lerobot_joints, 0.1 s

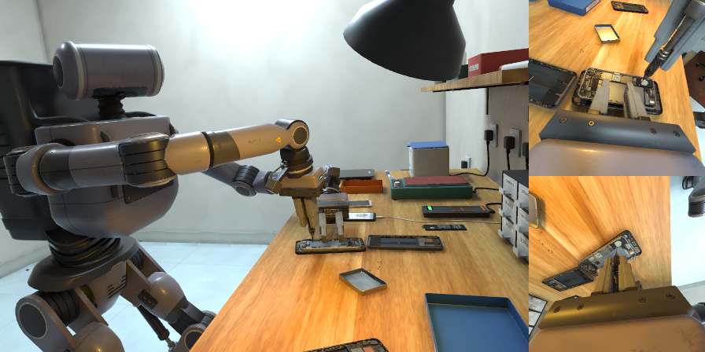R joints 93 10 -90 59 97 -79 -27, 565 -26 79, 8 24 -97, -97 25 -2, 13. L joints 57 11 -40 52 -87 66 -67, 608 20 26, 15 -86 -49, -99 -17 0, 28. Torso joints 224. Camera 728 -835 339, -30 94 -18, 95 29 -9
{"right_j1.pos": 92.7, "right_j2.pos": 9.8, "right_j3.pos": -89.5, "right_j4.pos": 59.3, "right_j5.pos": 97.4, "right_j6.pos": -78.6, "right_j7.pos": -26.7, "right_grip.pos": 14, "left_j1.pos": 57.2, "left_j2.pos": 11.2, "left_j3.pos": -40.3, "left_j4.pos": 51.6, "left_j5.pos": -87.2, "left_j6.pos": 66.2, "left_j7.pos": -66.9, "left_grip.pos": 30, "t1.pos": 224.0}

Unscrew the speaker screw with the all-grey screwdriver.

{"right_j1.pos": 95.5, "right_j2.pos": 11.3, "right_j3.pos": -94.1, "right_j4.pos": 67.3, "right_j5.pos": 93.3, "right_j6.pos": -74.2, "right_j7.pos": 7.3, "right_grip.pos": 3, "left_j1.pos": 57.2, "left_j2.pos": 11.0, "left_j3.pos": -40.7, "left_j4.pos": 50.9, "left_j5.pos": -87.7, "left_j6.pos": 66.3, "left_j7.pos": -67.0, "left_grip.pos": 30, "t1.pos": 223.7}
